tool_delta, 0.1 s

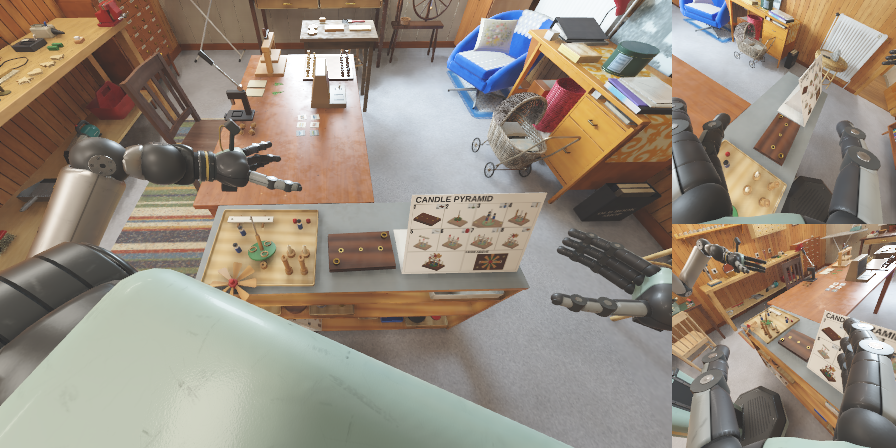R 401 390 169, -77 27 58, 63 14 76, 126, tips 0 -75 145, 23 74 147, 0 74 147, -23 74 147. L -124 403 422, 84 41 35, 46 -21 -87, 126, tips 0 73 145, 23 -102 129, 0 -71 147, -23 -102 129. Base. Head 22 56. Camera 835, 0 83 56, 100 0 0

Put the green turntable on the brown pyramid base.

R500500500500500500500 L474489497511496493483t500490500i500500500m500510500r500500500 B500500500 E500499
